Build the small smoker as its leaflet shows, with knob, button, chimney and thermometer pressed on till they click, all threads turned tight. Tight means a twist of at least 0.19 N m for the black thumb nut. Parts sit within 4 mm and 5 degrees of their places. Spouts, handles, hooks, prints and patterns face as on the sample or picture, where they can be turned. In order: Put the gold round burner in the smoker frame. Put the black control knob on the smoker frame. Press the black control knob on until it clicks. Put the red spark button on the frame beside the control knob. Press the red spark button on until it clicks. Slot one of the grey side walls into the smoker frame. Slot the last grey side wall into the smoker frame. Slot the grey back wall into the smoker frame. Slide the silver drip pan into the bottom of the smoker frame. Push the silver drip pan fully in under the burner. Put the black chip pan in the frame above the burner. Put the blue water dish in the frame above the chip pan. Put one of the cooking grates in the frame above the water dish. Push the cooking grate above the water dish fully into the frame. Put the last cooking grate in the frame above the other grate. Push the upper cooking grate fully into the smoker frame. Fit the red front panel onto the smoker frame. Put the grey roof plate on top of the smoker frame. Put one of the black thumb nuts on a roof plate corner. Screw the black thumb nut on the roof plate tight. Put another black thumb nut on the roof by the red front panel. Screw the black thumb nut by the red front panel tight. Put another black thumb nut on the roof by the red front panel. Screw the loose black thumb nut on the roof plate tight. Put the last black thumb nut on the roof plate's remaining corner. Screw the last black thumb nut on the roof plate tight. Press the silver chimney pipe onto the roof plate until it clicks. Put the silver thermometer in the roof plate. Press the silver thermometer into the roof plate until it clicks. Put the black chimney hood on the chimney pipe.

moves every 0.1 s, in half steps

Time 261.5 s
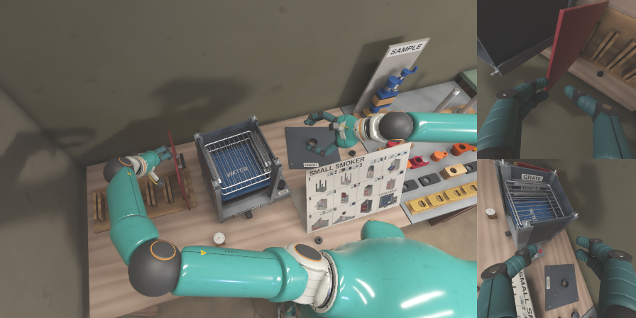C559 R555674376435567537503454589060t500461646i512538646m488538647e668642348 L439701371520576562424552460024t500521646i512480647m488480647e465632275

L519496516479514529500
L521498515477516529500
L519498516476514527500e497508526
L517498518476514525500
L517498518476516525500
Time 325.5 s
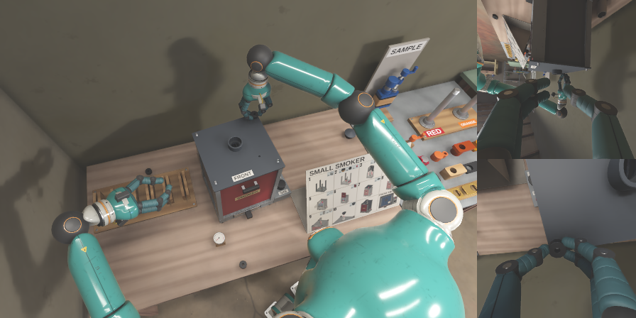C559 R516692411501600501402501478018t500482645i512516646m488517646e582651381 L449678335569539561434499575020t500520646i512482647m488482647e449683242

R501500498500604500500i500496499e500494500
R499500497500604500500t500507498m500494498
R499500497500604500500t500506498
R500500500499604502500
R498500499498604499500i500497498m500494498
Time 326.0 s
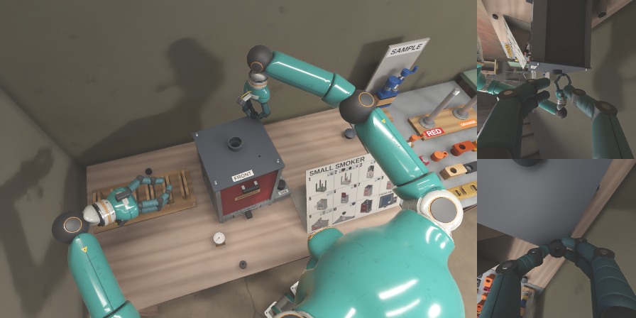C559 R516692411501600501432499574018t500482645i512516646m488518646e583650381 L449678335569539561434499575020t500520646i512482647m488482647e449683243

R498500499498604499500t500505498m500495498e496492494
R498500499500604500500t500504499i500498499m500496499
R500498500502602501500t500506498i500496499m500494498
R500500500500602500500t500508498i500494499m500493498
R498500499499604502500t500508497i500494498
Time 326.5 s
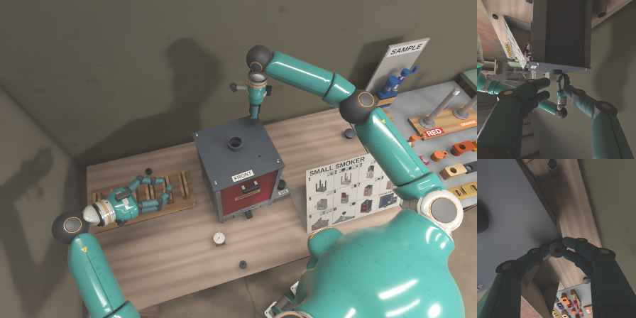C559 R515692410501600501520499598018t500482645i512516646m488518646e582649381 L449678335569539561434499575020t500520646i512482647m488482647e449683242

R500500500499604502500t500506498i500495499m500494498
R500500500500604500500t500505499i500496499m500495499e499492497
R500500500498604499500t500504499i500497499
R500500500500602500500
R500500500500590500500t500503499i500498499m500497499
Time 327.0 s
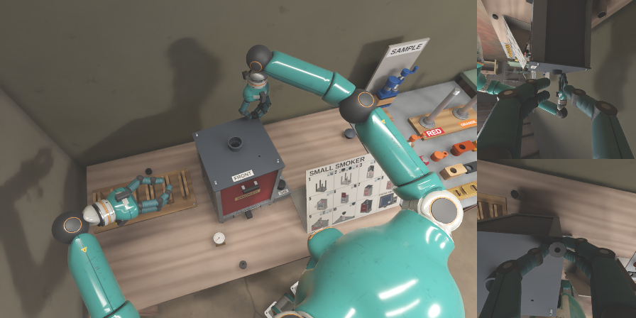C559 R515692411501600501588499548019t500481645i512517646m488518647e582648381 L449678335569539561434499575020t500520646i512482647m488482647e449683243

R500500500500574500500t500502499m500498499
R500500500500554500500t500501500i500499500m500499500
R500500500500534500500t500499500i500501500m500501500
R501500498500516500500t500498500i500502500m500502500
Rt500497500i500504500m500504500
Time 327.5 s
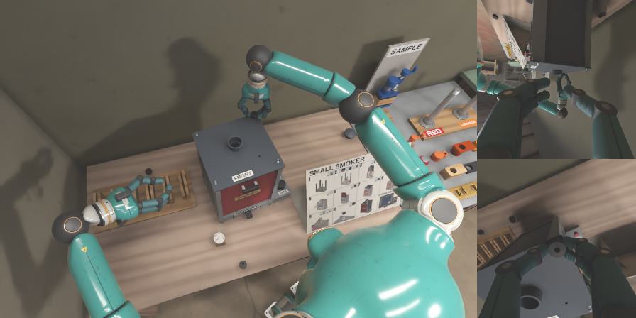C559 R515692411501600501600499498021t500480646i512517646m488519647e582648380 L449678335569539561434499575020t500520646i512482647m488482647e449683243

R500500500t500496500i500505500m500505500
Rt500496500i500505500
hold
R500500500500498500500
R500500500500490500500m500501500
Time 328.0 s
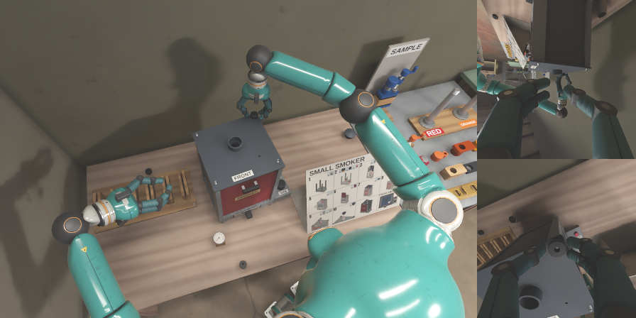C559 R515692411501600501600499497031t500475646i512523646m488523647e582648380 L449678335569539561434499575020t500520646i512482647m488482647e449683243

R500500500500478500500
R500500500500458500500e499494497
R498500499500438500500
R499498497500418500500
R501504498500404500500
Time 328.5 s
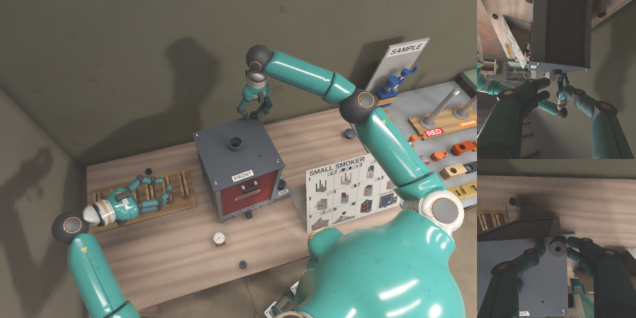C559 R515692410501600501591499542032t500475646i512524646m488524647e582648380 L449678335569539561434499575020t500520646i512482647m488482647e449683242

R502500501500398500500
R502498501500396500500
R501500498500396500500e502498501
R501500498500396500500
R502500501502396501500
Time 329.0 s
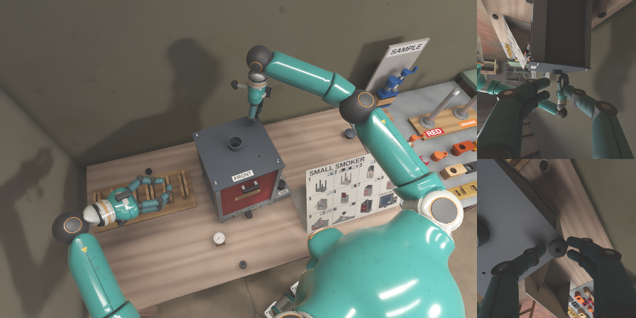C559 R515692410501600500518499598032t500475646i512524646m488524647e582649381 L449678335569539561434499575020t500520646i512482647m488482647e449683243

R502500501502396501500
R502500501500398500500
R502500501501398498500e498498499
R500500500501396498500
R500498500500396500500
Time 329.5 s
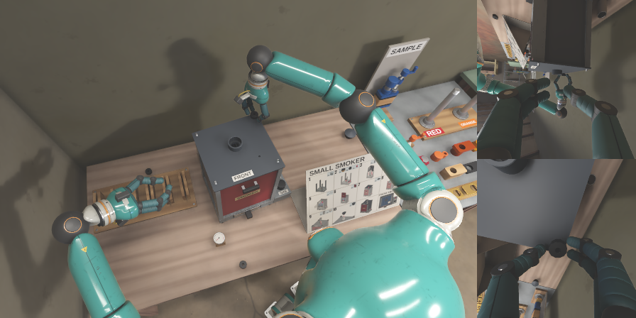C559 R516692410501600501438500578032t500475646i512524646m488524647e582650381 L449678335569539561434499575020t500520646i512482647m488482647e449683243

R501500503500396500500
R501502503500396500500
R499500502500396500500e501500498
R500500500500396500500
R500498500502396501500
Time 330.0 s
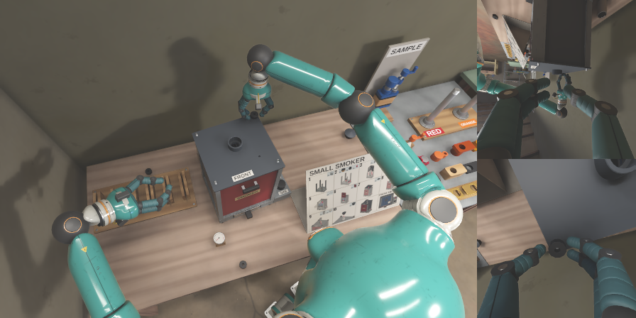C559 R516692411501600501400501494032t500475646i512524646m488524647e582651381 L449678335569539561434499575020t500520646i512482647m488482647e449683243

R500500500500396500500
R499500502501396498500e497496496
R497500501501400498500t500505500i500497500m500495500
R498500499500410500500i500496500
R500500500500424500500t500505500m500495500
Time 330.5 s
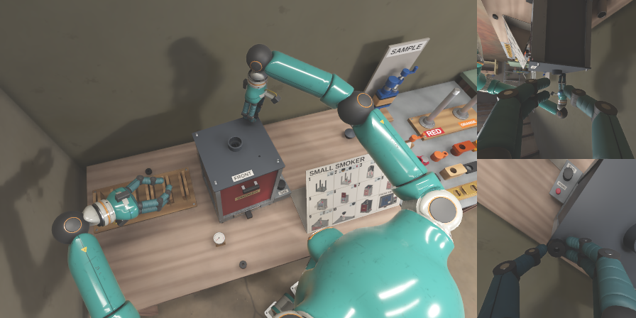C559 R515692411501600501452501412026t500478646i512522646m488521647e582651381 L449678335569539561434499575020t500520646i512482647m488482647e448683243

R501500503500448500500t500501500i500496501m500496500
R500500500500470500500t500506498i500497499m500496499
R498500499500494500500t500514495i500491497m500490497
R500500500500516500500t500512496i500493497m500492497
R501500498500542500500t500510497
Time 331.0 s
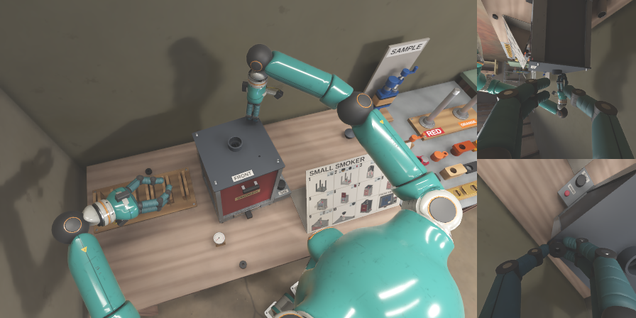C559 R516693411501600501473501404019t500482645i512518646m488517646e582651381 L449678335569539561434499575020t500520646i512482647m488482647e448683243

R501498498500564500500t500508497i500495499m500494498e505494498
R501498498500584500500i500496499
R501498498500598500500m500495498
R501500498499604502500t500507498
R499500497500604500500i500496499
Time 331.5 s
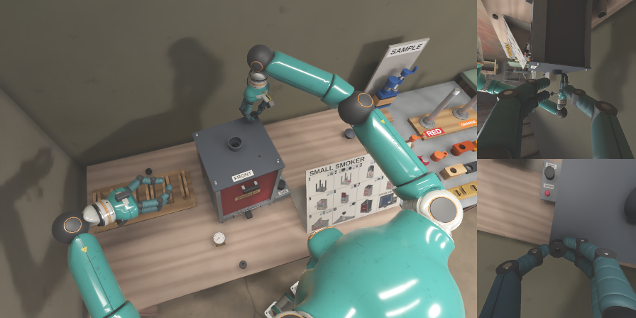C559 R516692411501600501417501444019t500482645i512518646m488517646e582651382 L449678335569539561434499575020t500520646i512482647m488482647e449683242

R499500497500604500500e501492498
R499498497500606500500t500506498m500495499
R501498498499606502500i500497499
R498500499499604502500t500508497i500496498m500494498
R498500499500592500500t500509496i500494498m500492497
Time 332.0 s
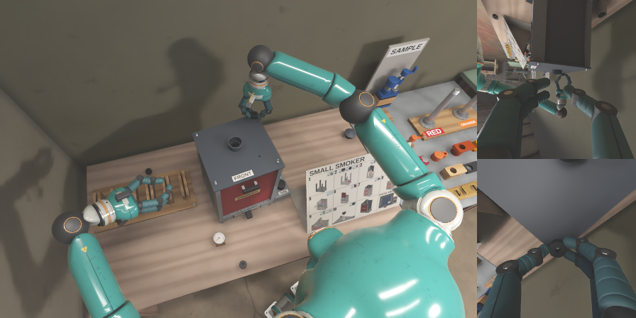C559 R516692411500600501410500544020t500481645i512518646m488518647e583650382 L449678335569539561434499575020t500520646i512482647m488482647e449683243

R498500499500576500500t500511496m500491497
R500500500500554500500t500510497i500496499
R502500501500534500500t500511496i500496499m500488496e503492499
R502500501500516500500t500512495i500495498m500487495 L500500500
Rt500513495i500494498
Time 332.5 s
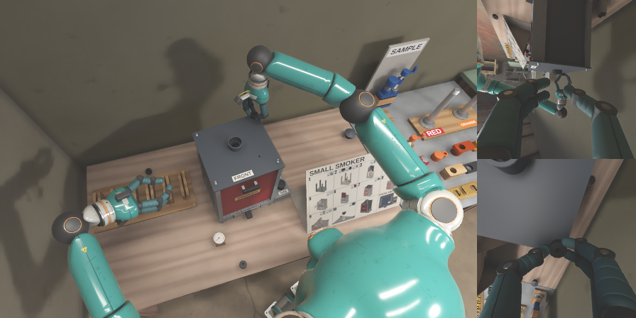C559 R516692410501600501437499578017t500483645i512516645m488518647e583649381 L449678335569539561434499575020t500520646i512482647m488482647e449683242

Rt500512495
Rt500511496i500495499m500488496
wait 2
R499500502500508500500t500512495i500494498m500487495
R500500500500518500500
R500500500500526500500i500495498
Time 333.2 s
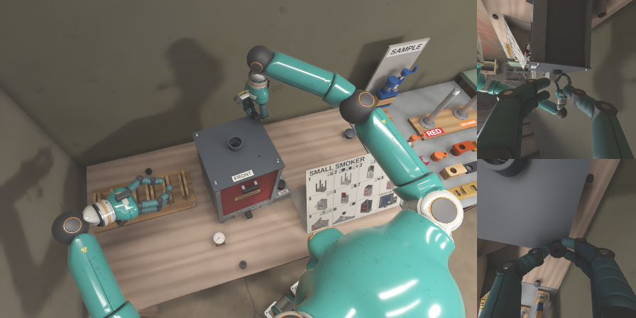C559 R516692410501600501442499581017t500483645i512515646m488518646e583649381 L449678335569539561434499575020t500520646i512482647m488482647e449683242

R502500501500530500500
R502500501500528500500
R502500501500522500500
R502500501500512500500
hold
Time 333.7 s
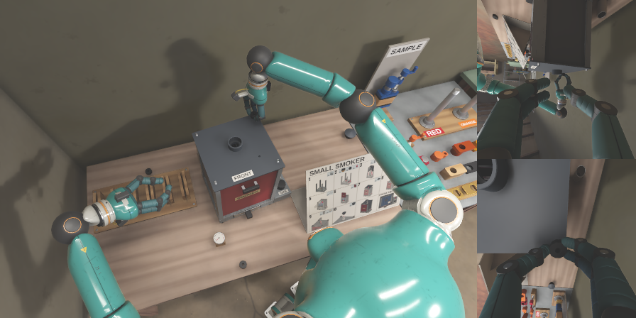C559 R515692410501600501459499591017t500483645i512515645m488518646e583650381 L449678335569539561434499575020t500520646i512482647m488482647e449683242

hold
Rt500507498i500497499m500493498 L512516494493498501500t500508500i500491500m500491500
R502496501t500499500i500499500m500499500 L524534487487496505500t500512500i500487500m500487500
R502478501t500499500i500502500m500501500 L537552478478494509500i500489500m500489500
R508460502t500498500i500503500m500502500 L549564472472494513500
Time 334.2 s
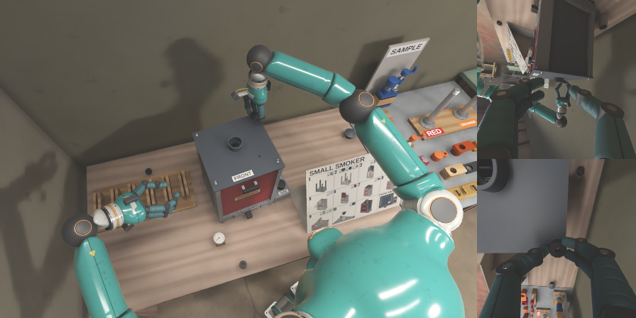C559 R515691410501600501460499592020t500481645i512517646m488519647e582649381 L453685332566547559432504574040t500530646i512472647m488472647e449683236

R533454500t500497500i500503500m500504500 L555572468469492514500
R564466501t500494500i500506500m500506500 L555576468469490514500
R590482507t500494500i500506501e599488543 L557576469470490517500
R602496509i500505501m500503500e612492540 L557576469470490517500
R607502507 L557576469470488517500
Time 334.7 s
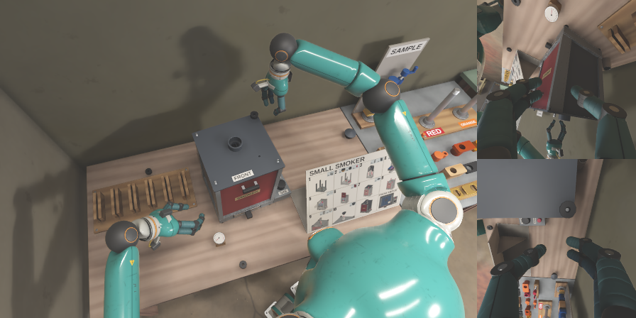C559 R533684412501600502460499592032t500475645i512523646m488524647e601645388 L468706324553571547425513565044t500531646i512470647m488470647e451679224

R600498503 L554576470470488517500
R578500504i500501500 L554578470472488518500
R549500503 L554576470472486518500
R526500501 L555576468472486518500
L557576469474486518500
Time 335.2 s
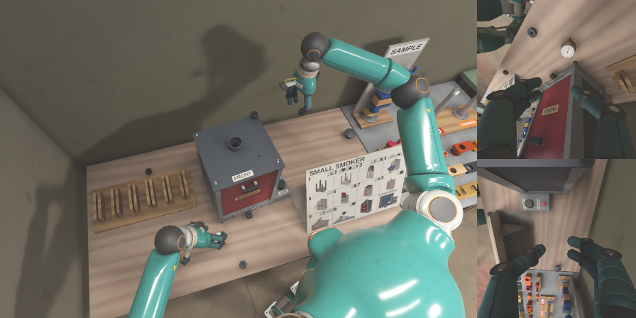C559 R551684412500600501460499592034t500474645i512525647m488525647e620646391 L482727315535588531415516551045t500531646i512470647m488470647e451677223

R502500501 L556578471474484518500
Rt500499500 L556578471475484519500
L554578470474484521500
L556576471476484522500
L554576470476482522500
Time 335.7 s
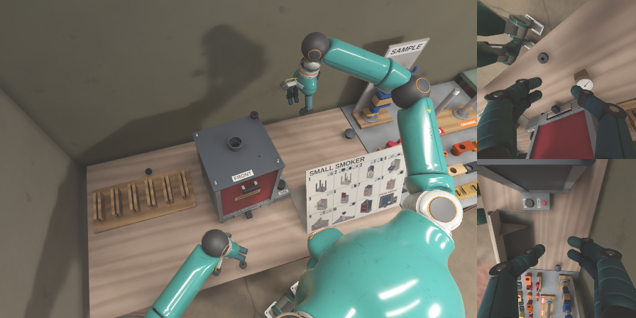C559 R551684412501600501460499592034t500473645i512525647m488525647e620646391 L495746307517598515407510536045t500531646i512470647m488470647e450689235

L550572473479484521500
L541554479483488516500
L527536486490492511500
L512520493495496506500
L506508496496498503500
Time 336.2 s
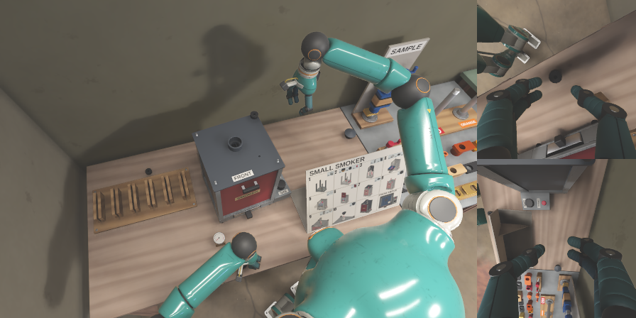C559 R551684413501600501460499592035t500473645i512525647m488525647e620646391 L506761301501600501403500525045t500531646i512470647m488470647e453703247

hold
L500500500
hold
hold
hold
L500518500t500495500i500505500m500505500
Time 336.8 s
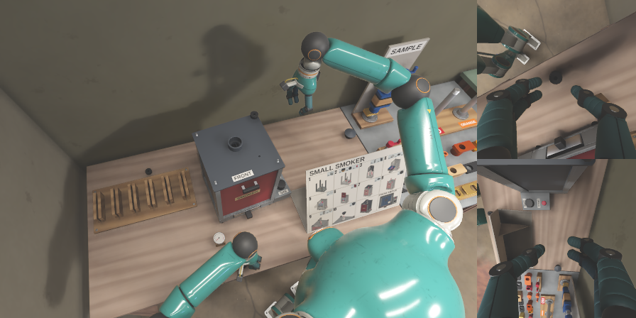C559 R551684412500600501460499592035t500473645i512525647m488525647e620646391 L506761301500600500403500525045t500531646i512470647m488470647e453703247

L499536497
L499544497t500499500i500501500m500501500
L499540497t500492498i500506499m500506499
L498536499t500499500i500501500m500501500
L498532499t500493498i500505499m500506499
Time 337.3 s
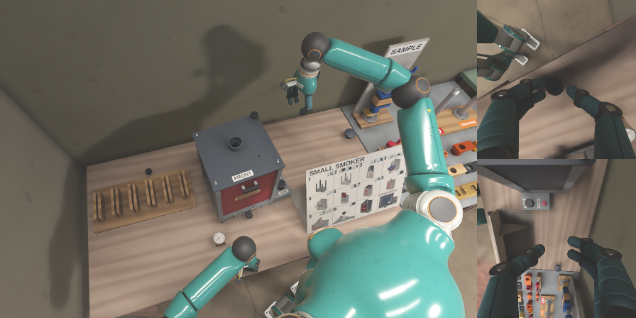C559 R551684412500600501460499592035t500473645i512525647m488525647e620646391 L505772301500600500403500524032t500524645i512476646m488476646e455708245

L500520500t500502500i500499500m500499500
Lm500499500
Lt500503501
Lt500498501i500503500m500504500
Lt500497501
Lt500496500i500504500m500504500
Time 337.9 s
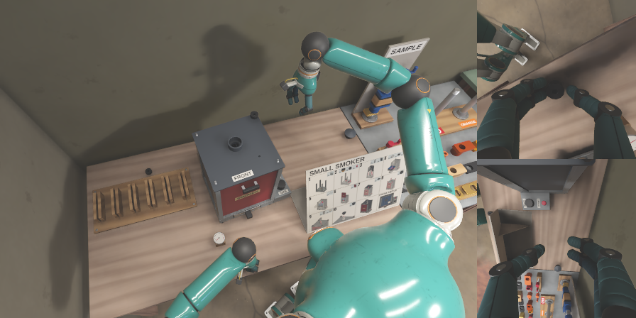C559 R551684413500600501460499592035t500473645i512525647m488525647e620646391 L506774301500600500403500525030t500524645i512477646m488477646e456710245

Lt500495500i500504500m500504500
Lt500495500i500504500m500504500
Li500504500
Lt500491496i500506498m500507497
Lt500484492i500511496m500512495
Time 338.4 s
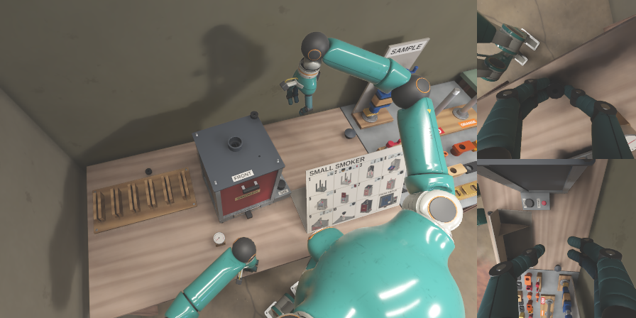C559 R551684413500600501460499592035t500473645i512525647m488525647e620646391 L506774301500600500403500525020t500519646i512482646m488482647e456710245

Lt500485493m500511496
Lt500487495m500511497
Lt500488496
hold
hold
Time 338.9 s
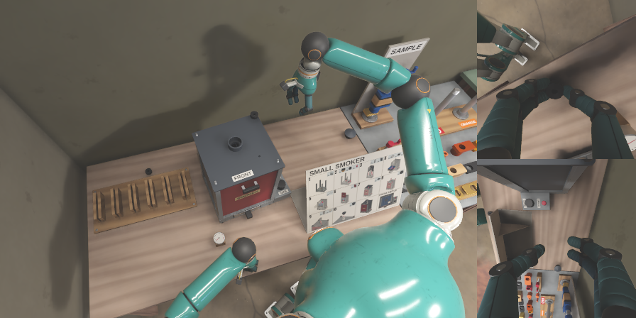C559 R551684413500600501460499592035t500473645i512525647m488525647e620646391 L506774301500600500403500525017t500517645i512483646m488483646e456710245

L500480500t500489496i500508498m500510497e493484506
L501458503t500490496m500509497
L504434511t500491497i500507498
L509420518500498500500m500508497
L512408526500494500500t500492497
